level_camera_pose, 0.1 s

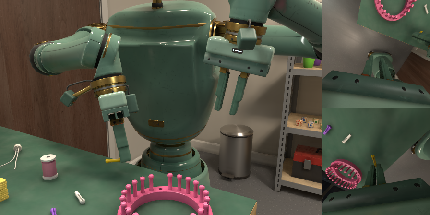R -73 227 515, 21 95 -22, -17 26 95, 5. L 123 131 521, -15 98 10, -89 -18 42, 18. Camera 269, 0 25 97, 100 1 0
R482557379521595478483526595005 L531533380485598510411482542018

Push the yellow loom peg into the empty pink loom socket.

R482554378526592471450538577006 L525531377478597514414474543018
